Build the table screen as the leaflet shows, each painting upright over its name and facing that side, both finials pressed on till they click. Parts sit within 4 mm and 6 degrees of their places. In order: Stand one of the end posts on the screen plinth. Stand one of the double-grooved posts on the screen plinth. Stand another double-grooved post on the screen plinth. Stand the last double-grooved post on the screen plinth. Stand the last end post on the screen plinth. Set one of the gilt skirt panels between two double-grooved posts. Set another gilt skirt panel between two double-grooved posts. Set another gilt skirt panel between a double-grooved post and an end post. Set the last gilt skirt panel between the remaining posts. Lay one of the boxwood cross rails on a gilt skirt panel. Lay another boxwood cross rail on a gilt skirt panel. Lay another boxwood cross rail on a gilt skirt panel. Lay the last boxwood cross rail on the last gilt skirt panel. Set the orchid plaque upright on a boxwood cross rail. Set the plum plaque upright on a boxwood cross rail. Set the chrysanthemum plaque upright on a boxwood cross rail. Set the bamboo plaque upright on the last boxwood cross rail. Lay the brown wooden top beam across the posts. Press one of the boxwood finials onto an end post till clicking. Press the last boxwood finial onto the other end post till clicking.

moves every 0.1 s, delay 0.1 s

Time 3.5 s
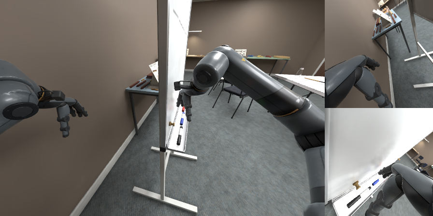C531 R524562352500600500485500599096t517487622i529606624m506607625r482607621e603550297 L415562331500600501516501401096t517513622i529394623m506393625r482393621e373562244 E492531

hold
E492502
E471505
E441511
E409517
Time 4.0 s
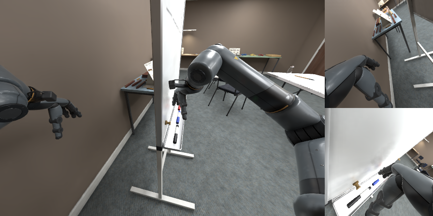C532 R515562354500600500479500598096t517487622i529606624m506607625r482607621e598550304 L408561325500600501523501403096t517513622i529394623m506393625r482393621e373562235 E488531

E382523
E362526
E351528
E351528
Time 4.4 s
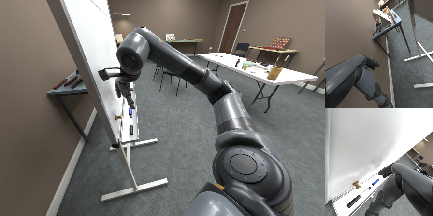C537 R450560346500600500433500574096t517487622i529606624m506607625r482607621e547547343 L371559268500600501568501427096t517513622i529394623m506393625r482393621e385560172 E458537

E361526
E382522
E410517
E445511
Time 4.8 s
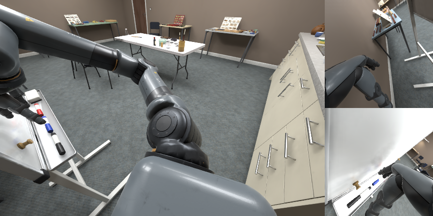C544 R390557295500600500402500520096t517487622i529606624m506607625r482607621e469545350 L373557185499600500598501481096t517513622i529394623m506393625r482393621e441557116 E421544

hold
hold
hold
hold
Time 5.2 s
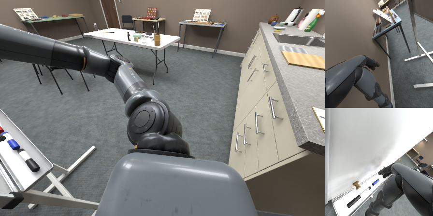C545 R384557285500600500401500511096t517487622i529606624m506607625r482607621e458544347 L377556174499600500600501491096t517513622i529394623m506393625r482393621e452557112 E416545

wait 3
E511501
E534505
E566509
E598514
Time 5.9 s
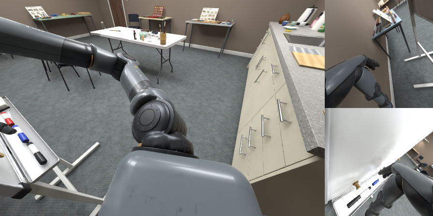C546 R392557299500600500403500523096t517487622i529606624m506607625r482607621e472544352 L371556190499600500598501478096t517513622i529394623m506393625r482393621e437557119 E423546

E624517
E641519
E648520
E643520
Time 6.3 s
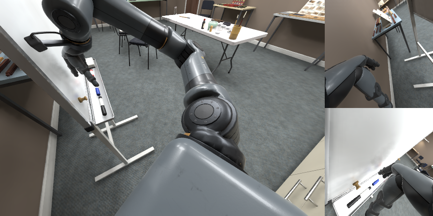C551 R447555348500600500431500573096t517487622i529606624m506607625r482607621e544543348 L370554268500600501570501428096t517513622i529394623m506393625r482393621e387555172 E457551

E628518
E603515
E571510
hold
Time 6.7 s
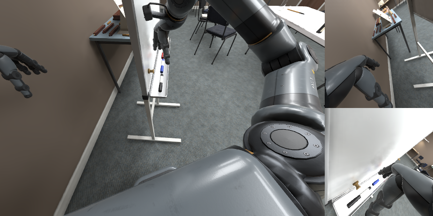C554 R505554360500600500471500596096t517487622i529606624m506607625r482607621e591541317 L400553323500600501531501405096t517513622i529394623m506393625r482393621e372554230 E483554

hold
hold
hold
hold
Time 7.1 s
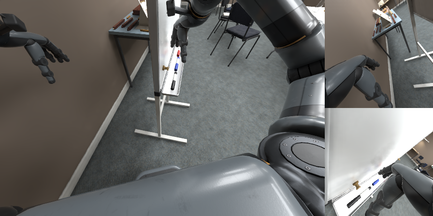C555 R516554359500600500479500598096t517487622i529606624m506607625r482607621e598541309 L409553331500600501522501402096t517513622i529394623m506393625r482393621e373554242 E488555

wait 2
L503503499500503500500
L507507497500508500500
L511513495500514500500
L515518494500519500500
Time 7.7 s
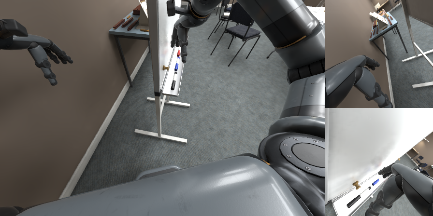C555 R516554359500600500479500598096t517487622i529606624m506607625r482607621e598541309 L412556330500600501510501400096t517513622i529394623m506393625r482393621e373556240 E488555

L519521493500523500500
L520523492500525500500
L521525491500526500500
L521524491500526499500
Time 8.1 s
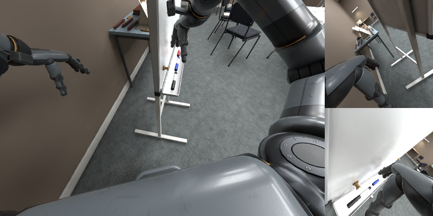C555 R516554359500600500479500598096t517487622i529606624m506607625r482607621e598541309 L420566327500600501473501404096t517513622i529394623m506393625r482393621e374565237 E488555

L521524491499526499500
L521524492499526500500
L521524492500526500500
L521524492500526500500
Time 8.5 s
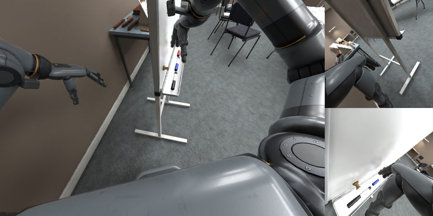C555 R516554359500600500479500598096t517487622i529606624m506607625r482607621e598541309 L429576324500600500441500419096t517513622i529394623m506393625r482393621e375570236 E488555

L520522492500524500500
L517519493500521499500
L512514495500515499500
L508509497500510500500
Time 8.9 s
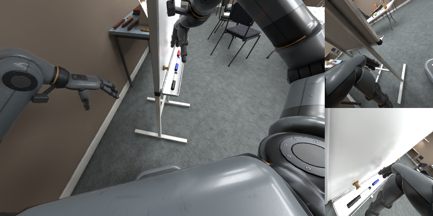C555 R516554359500600500479500598096t517487622i529606624m506607625r482607621e598541309 L437586320500600500416501446096t517513622i529394623m506393625r482393621e378576238 E488555

L504504498
hold
hold
hold
B498500496
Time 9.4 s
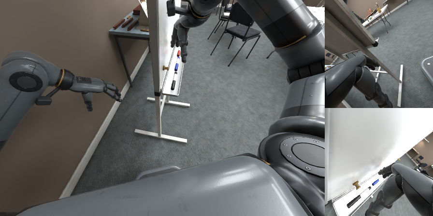C555 R516554359500600500479500598096t517487622i529606624m506607625r482607621e598541309 L438587320500600500414500449096t517513622i529394623m506393625r482393621e378577239 E488555

B492500486
B484500471
R502498497 L502498499 B475501455
R503498497 L502498499500501500500 B468502443
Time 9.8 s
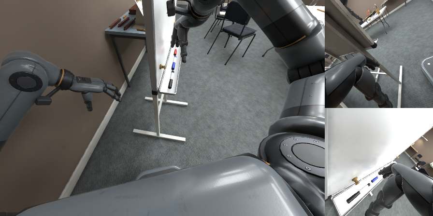C555 R516554359500600499479501598096t517487622i529606623m506607625r482607621e599541308 L438587320500600500414500449096t517513622i529394623m506393625r482393621e379576238 E488555

R503499498 L502499499 B464502435
B461503432
B460503430
R500499499 B461503433
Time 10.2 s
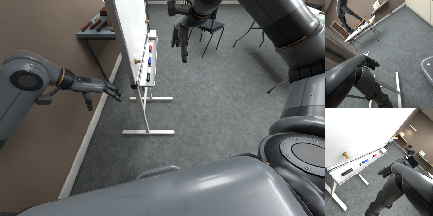C555 R517554359500600499479501598096t517487622i529606623m506607625r482607621e599541308 L438587320500600500413500450096t517513622i529394623m506393625r482393621e378577239 E488555

B464502439
B468502447
B475501457
R498500501 B483501471
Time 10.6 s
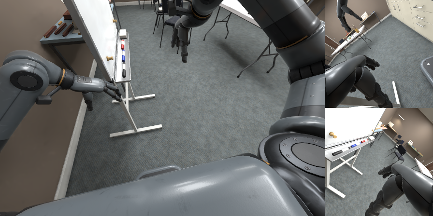C555 R517554359500600500479500598096t517487622i529606623m506607625r482607621e598541309 L438587320500600500413500450096t517513622i529394623m506393625r482393621e378577240 E488555

L499501501 B491500486
R497501502 L497501501 B497500494
L498501500500499500500 B501500491
B501500481
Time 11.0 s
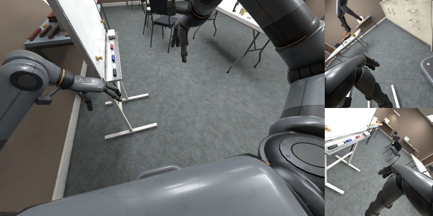C555 R516553359500600500479500598096t517487622i529606623m506607625r482607621e599541309 L438587320500600500413500450096t517513622i529394623m506393625r482393621e378577240 E488555

B500500468
R503500499 L502499500 B500500459
B500500452
B500500446
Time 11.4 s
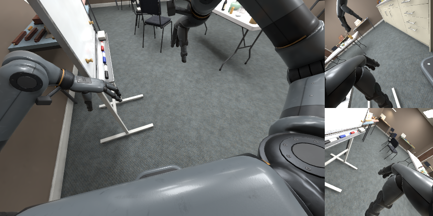C555 R516554359500600500479500598096t517487622i529606623m506607625r482607621e600541307 L438587320500600500414500449096t517513622i529394623m506393625r482393621e379577242 E488555

R500500500 L500500500500501500500 B500500439
R501500500 L501499500 B500500433
B500500428
L501500500 B500500425
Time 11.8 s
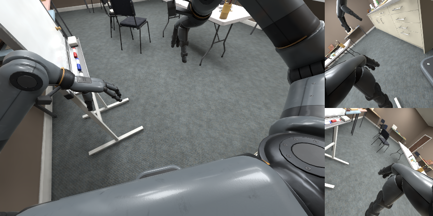C555 R517554359500600500479500598096t517487622i529606623m506607625r482607621e601541306 L439587320500600500413500450096t517513622i529394623m506393625r482393621e379576243 E488555

B500500422
B500500420
B500500419
B500500421
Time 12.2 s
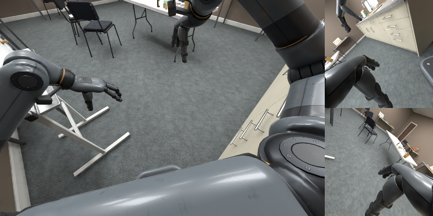C555 R517554359500600500479500598096t517487622i529606623m506607625r482607621e601541305 L439587320500600500413500450096t517513622i529394623m506393625r482393621e379577243 E488555

B500500423
B500500426
B500500430
B500500436
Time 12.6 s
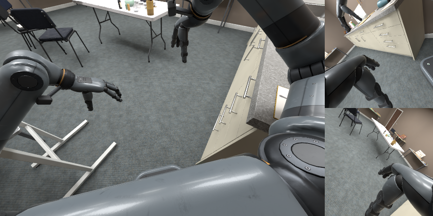C555 R517554359500600500479500598096t517487622i529606623m506607625r482607621e601541306 L439587320500600500413500450096t517513622i529394623m506393625r482393621e379577243 E488555

B500500443
B500501450
B500501458
L499500500 B500501466
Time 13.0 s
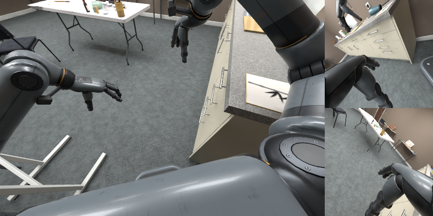C555 R517554359500600500479500598096t517487622i529606623m506607625r482607621e599541308 L439587320500600500413500450096t517513622i529394623m506393625r482393621e378577239 E488555

R499500500 B500501475
L499500499 B500501485
R498499500 L498500499500499500500
hold
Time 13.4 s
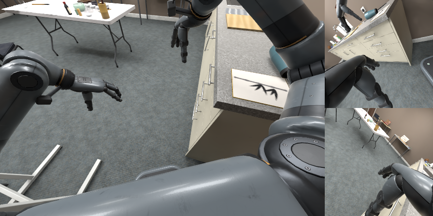C555 R516554359500600500479500598096t517487622i529606623m506607625r482607621e598541309 L438587320500600500413500450096t517513622i529394623m506393625r482393621e378576239 E488555

hold
hold
hold
B500500500
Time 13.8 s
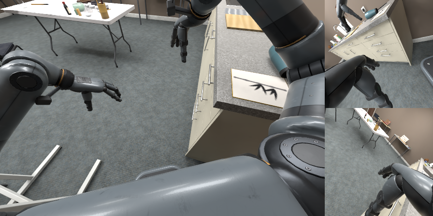C555 R516554359500600500479500598096t517487622i529606623m506607625r482607621e598541309 L438587320500600500414500449096t517513622i529394623m506393625r482393621e378576239 E488555

R500498500 L500498500
R500494500e500494500 L500494500e500494500
R500489500e500489500 L500489500e500488499
R500485499e500485500 L500485500e500485499
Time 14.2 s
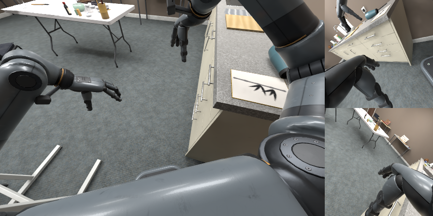C555 R516553360500600500479500598096t517487622i529606623m506607625r482607621e598541309 L438587320500600500414500449096t517513622i529394623m506393625r482393621e378576239 E488555

R500482499e500482500 L500482499e500482500
R500479500e500479500 L500479500e500480500
R500476500e500477500 L500476500e500478501
R500473500e499476501 L500473500e499477502
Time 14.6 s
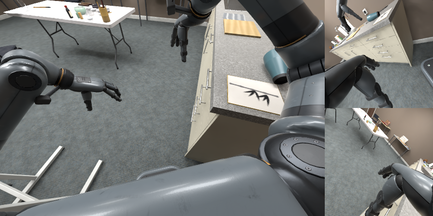C555 R516553359500600500479500598096t517487622i529606623m506607625r482607621e598541309 L438586320500600500414500449096t517513622i529394623m506393625r482393621e378576239 E488555

R500476500e499479501 L500476500e499478501
R500480500e500481500 L500480500e500480500
R500481500e501480500 L500481500e500480499
R500479500e500479500 L500480500e500480499
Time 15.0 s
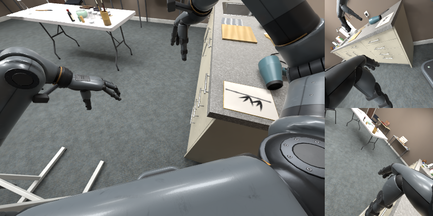C555 R516552359500600500479500598096t517487622i529606623m506607625r482607621e598541309 L438585320500600500414500449096t517513622i529394623m506393625r482393621e378576240 E488555

R500479500e500479500 L500479499e500479500
R500480500e500480500 L500480499e500480500
R500481500e501481500 L500482500e500481500
R500481500e500481500 L500482500e500481500
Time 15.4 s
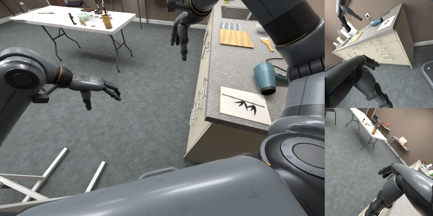C555 R516552360500600500479500598096t517487622i529606623m506607625r482607621e598540309 L438585320500600500414500449096t517513622i529394623m506393625r482393621e378576240 E488555

R500481499e500481500 L500481500e500481500
R500480499e500481500 L500479500e500481500
R500480500e500480500 L500480500e500480500
R500481500e500480500 L500481500e500481499
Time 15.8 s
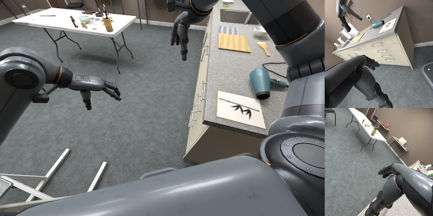C555 R516552359500600500479500598096t517487622i529606623m506607625r482607621e598540309 L438585320500600500414500449096t517513622i529394623m506393625r482393621e378576240 E488555

R500480500e500480500 L500480500e500480500
R500480500e500480500 L500480500e500480500
R500480500e500480500 L500480500e500480500
R500480500e500480500 L500480500e500480500
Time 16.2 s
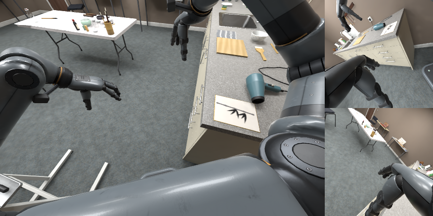C555 R516552359500600500479500598096t517487622i529606623m506607625r482607621e598540309 L438585320500600500414500449096t517513622i529394623m506393625r482393621e378576240 E488555

R500480500e500480500 L500480500e500480500
R500481500e500480500 L500481500e500480499
R500479500e500479500 L500479500e500479500
R500478499e500479500 L500479499e500479500
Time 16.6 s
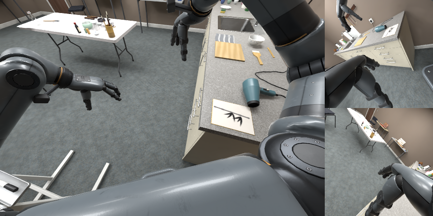C555 R516552360500600500479500598096t517487622i529606623m506607625r482607621e598542309 L438586320500600500414500449096t517513622i529394623m506393625r482393621e378577240 E488555

R500479499e500480500 L500479499e500480500
R500481500e500480500 L500480500e500481500
R500481500e500480500 L500481500e500480500
R500482500e501481499 L500483500e500481499
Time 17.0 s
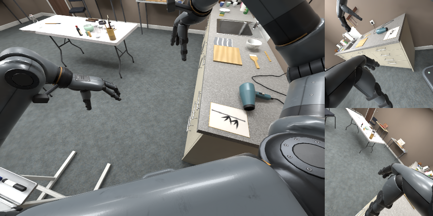C555 R516552360500600500479500598096t517487622i529606623m506607625r482607621e598541309 L438585320500600500414500449096t517513622i529394623m506393625r482393621e378577240 E488555

R500485500e501483499 L500486500e501483498
R501490500e501487499 L500489500e501487498
R500495500e501493499 L500494500e500492499
R500498500
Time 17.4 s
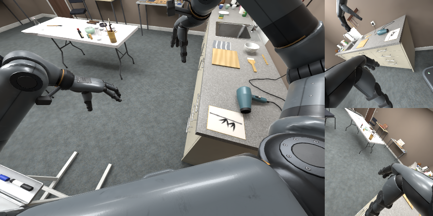C555 R516554360500600500479500598096t517487622i529606623m506607625r482607621e598541309 L438587320500600500414500449096t517513622i529394623m506393625r482393621e378577239 E488555

hold
hold
hold
hold
B501500501
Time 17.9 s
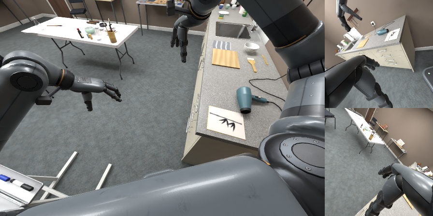C555 R516554359500600500479500598096t517487622i529606623m506607625r482607621e598541309 L438587320500600500414500449096t517513622i529394623m506393625r482393621e378576239 E488555

B505500502
B509500505
B513500507
B517500509
